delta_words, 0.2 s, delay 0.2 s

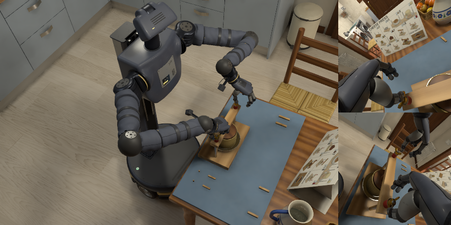R 120 1297 853, 1 100 0, 71 0 70, 43, tips 10 17 124, 24 75 125, 6 75 125, -10 40 66, -21 39 59. L 255 1274 1011, 0 100 0, -93 0 36, 39, tips 18 -21 124, 24 -75 126, 6 -76 126, -10 -40 66, -21 -40 59. Base. Camera 2295, -6 79 60, 100 8 0

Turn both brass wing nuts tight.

R left 3 down 3 near 4 cw 1 open 1t506500501i500500500m500501500r500500500l500500500 L left 23 down 3 away 25 tipaway 0 open 3t498503500r500500500l500500500
